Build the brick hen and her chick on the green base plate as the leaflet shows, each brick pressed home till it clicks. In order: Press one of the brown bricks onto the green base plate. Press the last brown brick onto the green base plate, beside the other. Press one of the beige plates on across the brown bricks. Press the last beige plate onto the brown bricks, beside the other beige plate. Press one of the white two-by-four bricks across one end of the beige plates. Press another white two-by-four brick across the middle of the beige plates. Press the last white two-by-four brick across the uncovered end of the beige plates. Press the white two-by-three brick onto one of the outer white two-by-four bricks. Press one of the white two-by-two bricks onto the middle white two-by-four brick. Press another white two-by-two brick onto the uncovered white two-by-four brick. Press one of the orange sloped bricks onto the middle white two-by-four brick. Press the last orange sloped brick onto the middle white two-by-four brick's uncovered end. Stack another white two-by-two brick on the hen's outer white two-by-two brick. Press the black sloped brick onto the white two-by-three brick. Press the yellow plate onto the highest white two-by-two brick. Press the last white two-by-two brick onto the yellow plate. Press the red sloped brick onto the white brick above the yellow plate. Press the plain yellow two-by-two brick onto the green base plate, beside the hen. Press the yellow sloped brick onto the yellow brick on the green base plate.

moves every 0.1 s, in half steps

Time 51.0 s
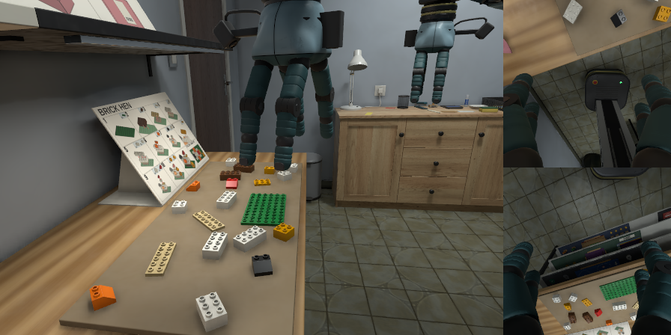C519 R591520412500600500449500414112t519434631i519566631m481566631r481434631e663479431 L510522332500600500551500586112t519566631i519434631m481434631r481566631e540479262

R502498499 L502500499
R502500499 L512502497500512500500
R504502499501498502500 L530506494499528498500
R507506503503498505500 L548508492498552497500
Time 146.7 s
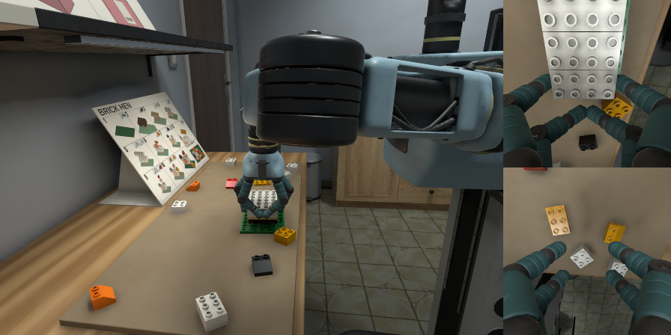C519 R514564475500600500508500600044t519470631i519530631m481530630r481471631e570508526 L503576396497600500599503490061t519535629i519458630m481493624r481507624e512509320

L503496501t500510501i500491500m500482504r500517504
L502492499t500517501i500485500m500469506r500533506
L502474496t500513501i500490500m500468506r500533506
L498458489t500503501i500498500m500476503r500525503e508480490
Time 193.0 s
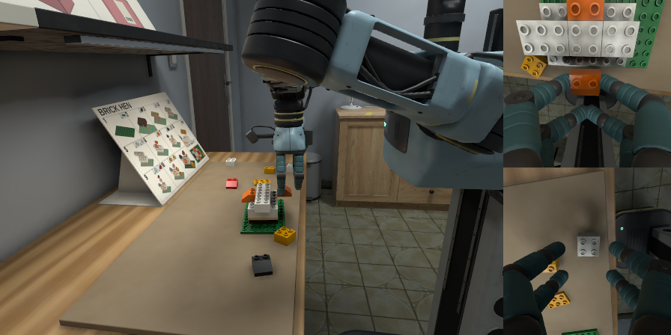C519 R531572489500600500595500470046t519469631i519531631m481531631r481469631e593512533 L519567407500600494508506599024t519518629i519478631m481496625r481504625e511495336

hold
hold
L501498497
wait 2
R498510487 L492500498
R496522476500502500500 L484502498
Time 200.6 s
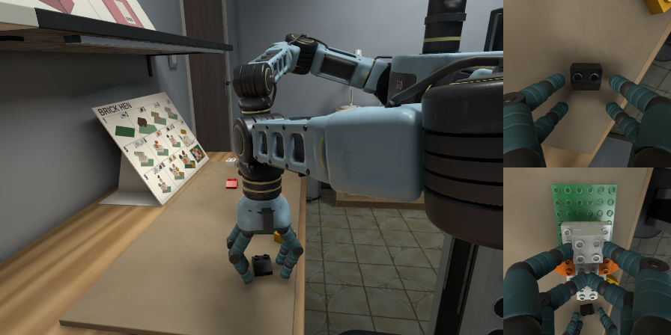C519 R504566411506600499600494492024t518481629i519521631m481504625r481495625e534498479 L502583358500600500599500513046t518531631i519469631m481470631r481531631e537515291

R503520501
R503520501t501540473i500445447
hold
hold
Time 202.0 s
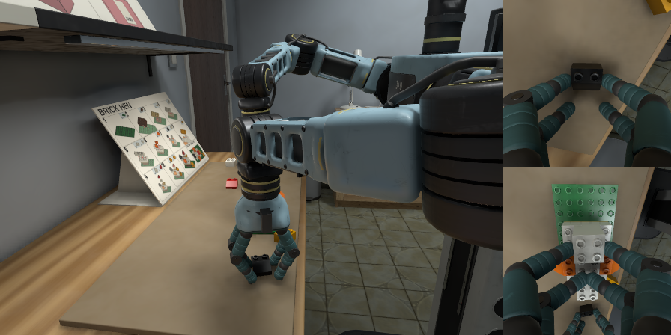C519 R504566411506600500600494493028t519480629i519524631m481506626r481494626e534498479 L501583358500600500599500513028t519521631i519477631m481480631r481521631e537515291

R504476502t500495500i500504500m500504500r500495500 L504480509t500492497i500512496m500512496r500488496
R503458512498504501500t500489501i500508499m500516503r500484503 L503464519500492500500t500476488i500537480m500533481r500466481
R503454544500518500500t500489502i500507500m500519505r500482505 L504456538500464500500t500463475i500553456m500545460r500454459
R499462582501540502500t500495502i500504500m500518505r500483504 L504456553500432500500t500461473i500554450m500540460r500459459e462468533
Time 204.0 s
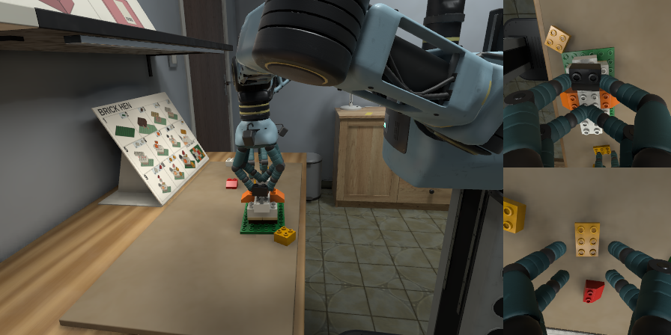C519 R502577463500600500507500400044t519470631i519530631m481530631r481471631e555497513 L503561401505600499402506517024t519518629i519478631m481496625r481505625e514494327

L504506524502472499500
L502504511
hold
hold
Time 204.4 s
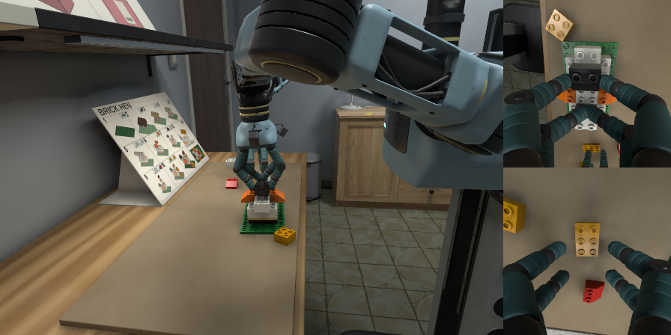C519 R502577463500600500507500400044t519470631i519530631m481530631r481471631e555497513 L503562404506600500401506508024t519518629i519478631m481496625r481505625e513494330

hold
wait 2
L503500498t500461474i500556445
R502500496
hold
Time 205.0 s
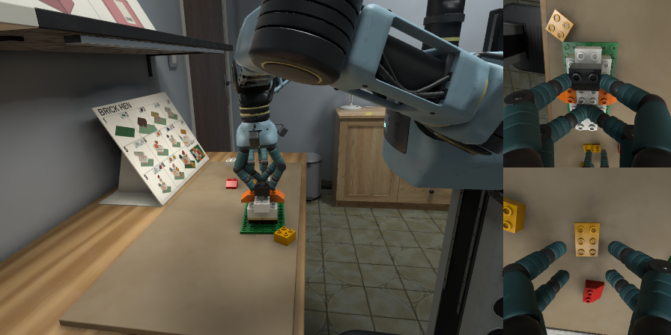C519 R502577463500600500507500400044t519470631i519530631m481530631r481471631e555497513 L503562404506600500401506508024t519518629i519478631m481496625r481505625e513494329

hold
R502498499
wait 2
Rt500498501i500502501m500502501r500498501
Rt500489502i500511502m500511502r500489502
Rt500476503i500523503m500524503r500476503
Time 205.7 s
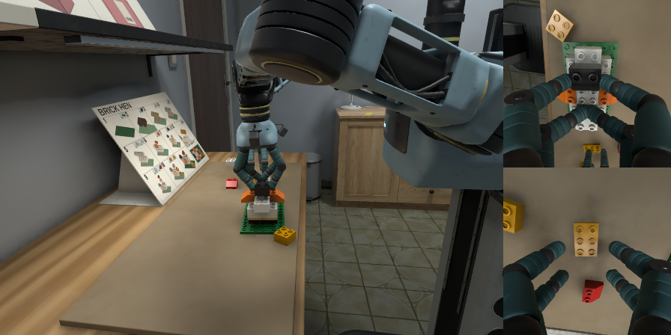C519 R502577463500600500507500400049t519467632i519532632m481532632r481468632e555497513 L503562404506600500401506508024t519518629i519478631m481496625r481505625e513494329

Rt500469500i500531500m500531500r500468500
Rt500474498i500527498m500527498r500472498
hold
Lm500537462r500463461
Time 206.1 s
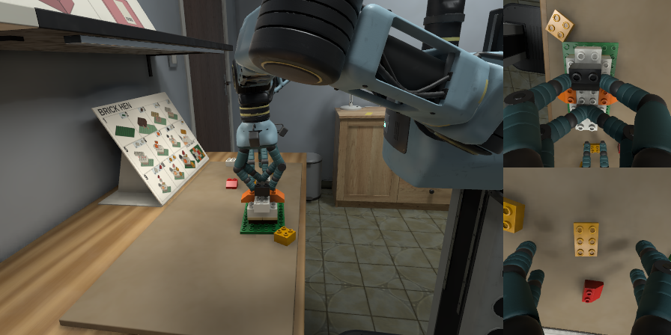C519 R502577463500600500507500400111t519436632i519563632m481562632r481437632e555497513 L503562404506600500401506508024t519518629i519478631m481496625r481505625e513494329

Rm500504499 Lm500536462r500464461
Li500555444m500535461
Rt500512500i500489500m500488500r500512500 L501500494m500536462
Rm500488500 L501500487500502500500
R502500499i500489500m500489500r500511500 L499502481500504500500r500463461
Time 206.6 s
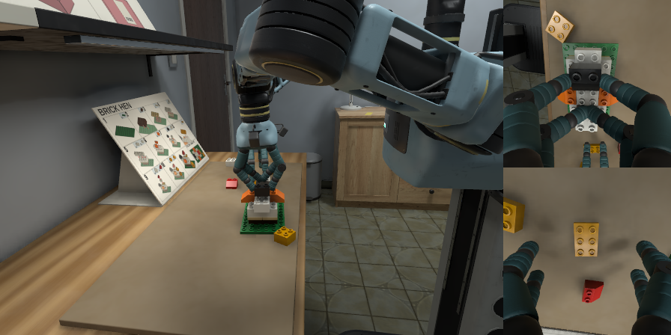C519 R502577463500600500507500400099t519443632i519558632m481558632r481442632e555497513 L503563403506600500401506509024t519518629i519478631m481496625r481505625e513494329

R500500500t500509499i500490499m500490499r500510499 L499504481500504500500
Rt500510499i500490499m500489499r500511499 L500506486500504500500t499461475m500537462
R500500500t500510497i500490497m500489496r500511496
Rt500511488i500489489m500488488r500512488 L502504496r500462461
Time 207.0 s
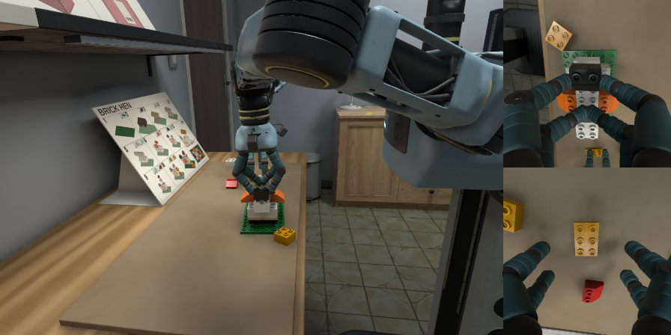C519 R502577463500600500507500400076t519455631i519546631m481546630r481454630e555497513 L503563400506600500401506511024t518518630i519478631m481496625r481505625e514495326

R500500500t500517482i500485484m500483482r500517482 L502504499
Rt500514484i500485483m500485484r500515484 L502504499
Rt500507496i500491497m500494498r500506498 L502506499
R499500498t500512495i500479490m500481491r500519491 L502508499
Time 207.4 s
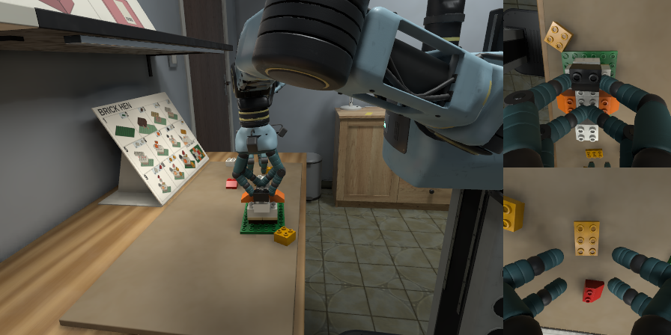C519 R501577463500600500507500400044t519471614i519530616m481529615r481471615e554498513 L503564400506600500401506511024t518518630i519478631m481496625r481505625e514495326

Rt500503498i500496498m500496498r500504498 L502514499
Rt500512492i500482489m500481488r500519488 L502518499503500501500
Rt500496499i500506498m500506499r500494499 L502524499
R496508501m500507500r500493500 L502526499503500498500t500460471i500556447
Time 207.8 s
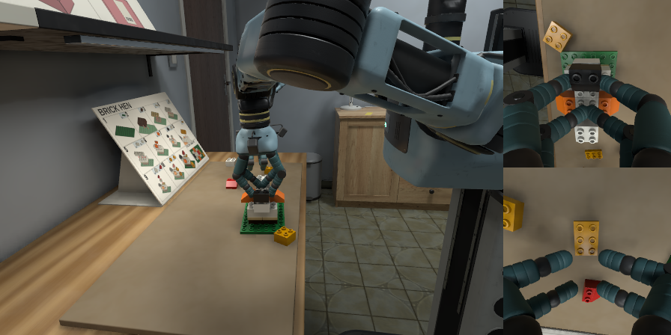C519 R501577463500600500507500400021t518480610i519517610m481517609r481484609e554498513 L503565400505600500401505511024t518518629i519478631m481496625r481505625e514496326

R488524501500502500500 L502526499
R484540501e481510486
R487550499e478516486 Lt500461474i500556448
R494548499501502502500
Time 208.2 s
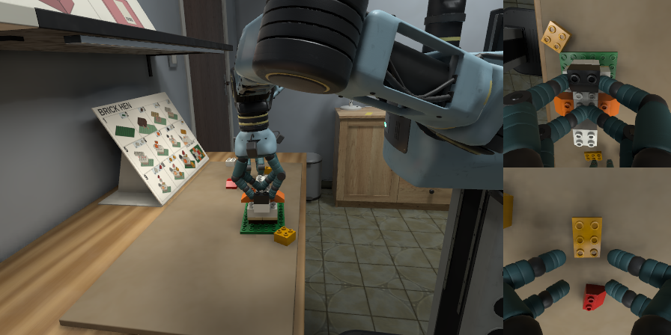C519 R499583463500600500506500400037t519473612i519526611m481527612r481473612e551499511 L502566400506600500401506511024t518517628i519477631m481496625r481505625e513496326

R500542500i500501500
R500530500
R502514499500500500500
R502504499
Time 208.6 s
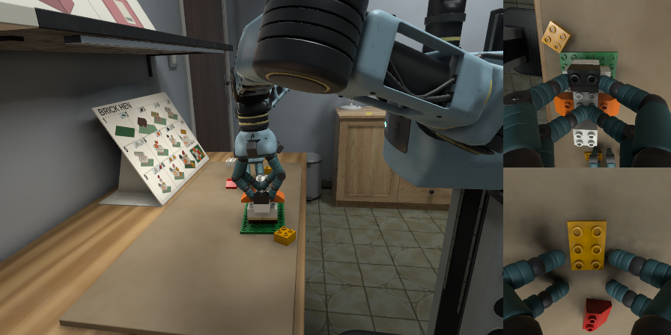C519 R499589463500600500505500400038t519473611i519527611m481527612r481473612e550502510 L502566400506600500401506511024t518517628i519477631m481496625r481505625e513496327

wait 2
Rt500509498i500490498m500491498r500509498
hold
Rt500509498m500491498r500509498
Rt500501499i500499499m500493499r500507499
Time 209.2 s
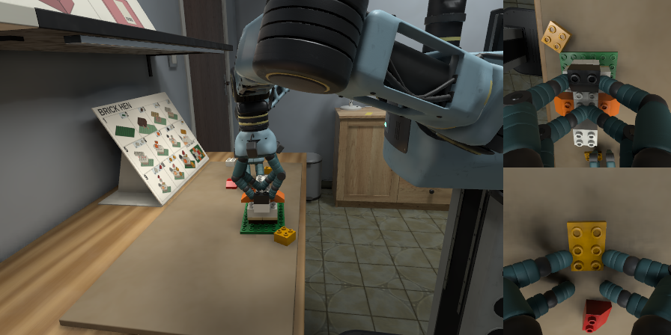C519 R499589463500600500505500400025t519480610i519521610m481519610r481480610e550502510 L502566400506600500401506511024t518517628i519477631m481496625r481505625e513496327

Rt500502498i500497498m500498498r500502498
Rt500503498i500495497m500497498r500503498
Rt500504498i500493496m500498497r500502497
Ri500494497
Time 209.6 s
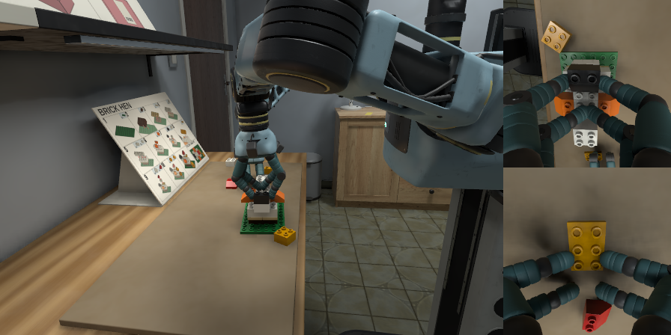C519 R499589463500600500505500400021t519482608i519518608m481515608r481484608e550502510 L502566400506600500401506511024t518517628i519477631m481496625r481505625e513496327

R500502500m500498499r500502499
Rt500503499
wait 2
L503508498t500478490i500537481m500523484r500476483
L502502499500500500500t500501500i500501500m500501500r500501500
L502500499t500502500i500498500m500498500r500502500
R499502498 L502496499t500504500i500496500m500496500r500504500
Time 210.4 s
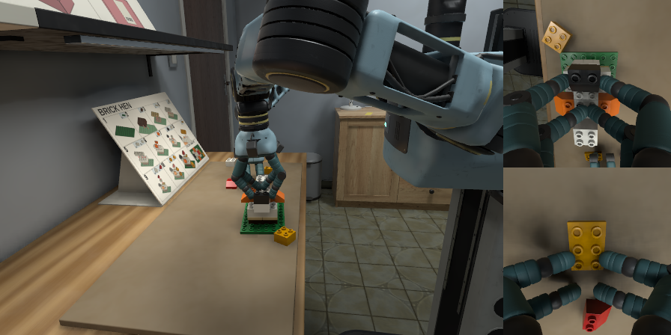C519 R499589463500600500505500400020t519482608i519518608m481514607r481486607e550502510 L503566400506600500401506511028t518519628i519475631m481494626r481507626e513496327

R501488497 L502478499t500510501i500491500m500484502r500515502
R501474490500498500500 L504460495500504500500t500513502i500490500m500481504r500518504
R504458463500484500500 L508452480501524502500t500509502i500494500m500481504r500518504
R509448434500466500500 L514458464499550503500i500500501m500487503r500513503
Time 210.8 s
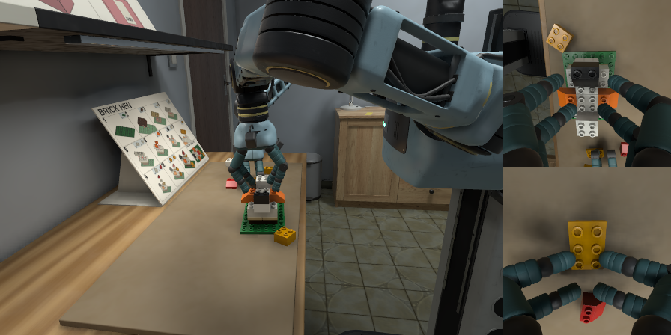C519 R499586461500600500508500400020t519482609i519518609m481514607r481486607e550500510 L503561399506600500401506515048t518531630i519467631m481478629r481522629e515495325

R511438404501436502500 L517470450499578503500t500500501i500502500m500492502e518498459
R512430389500410500500t500503499i500495498m500499500r500501500 L519484446501598502500m500495501r500505501e519506456
R511428382500390500500 L518492447501608502500m500497501
R512430381500382500500 L517498450501612502500
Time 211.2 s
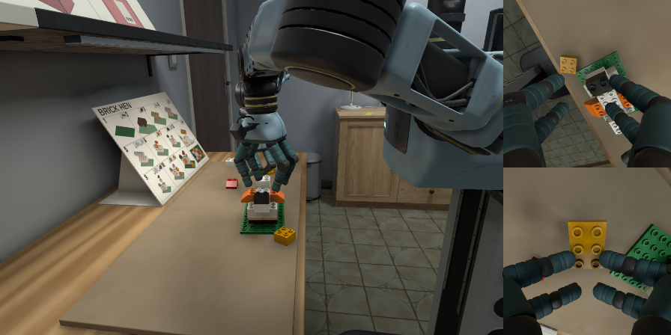C519 R501574443500600501553500415020t519482609i519518609m481513607r481487607e545496501 L506557390504600498423504563046t518531631i519468631m481470631r481530631e518495317

R512436381500382500500 L517502453501614502500
R513446383500388500500 L518506455501614502500
R513460390497406499500 L518512455503614501500e524526453
R511478401497428499500 L516516456503612501500e527526453
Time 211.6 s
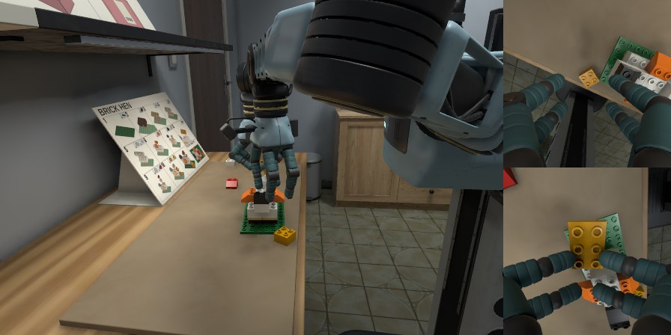C519 R503564423500600501595500467020t519482609i519518609m481513607r481487607e539495489 L508558382501600498481502598046t518531631i519469631m481469631r481531631e522500308

R510494421497452499500 L516520458503608501500e527528458
R507504442498470501500 L516524463503600501500e528526460
R505504468498484501500 L512528468502588499500e524526467
L509530474500574500500
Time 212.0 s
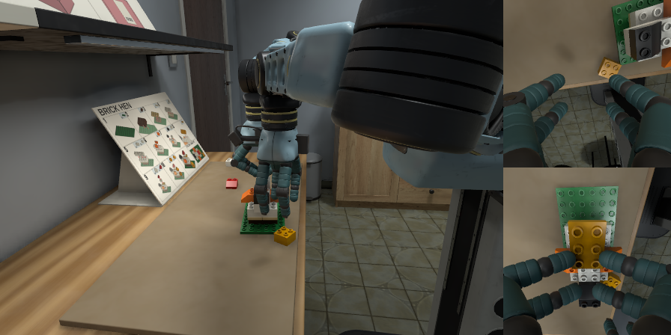C519 R504564411500600500600500491020t519482609i519518609m481513607r481487607e535496480 L511562375500600500541500591046t518531631i519469631m481469631r481531631e527505301

L508530483500556500500
R502500503 L507528488500538500500
L506520494500522500500
hold
